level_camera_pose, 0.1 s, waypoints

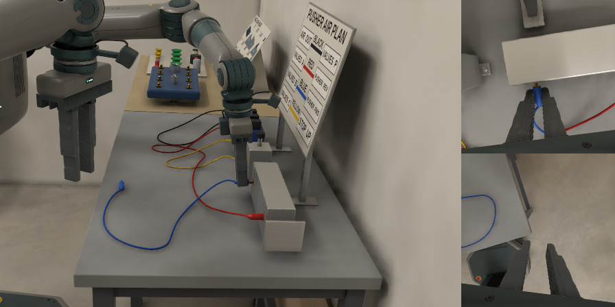R -219 376 806, 0 100 0, -36 0 -93, 28. L 67 551 1182, 13 99 2, 9 1 -100, 13. Base. Camera 604, 3 38 92, 100 -7 0
R445594452500600500464500407028 L517638545513599502509501400013 B500500500

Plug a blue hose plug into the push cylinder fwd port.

L521638546512599501509500400000 B500500499
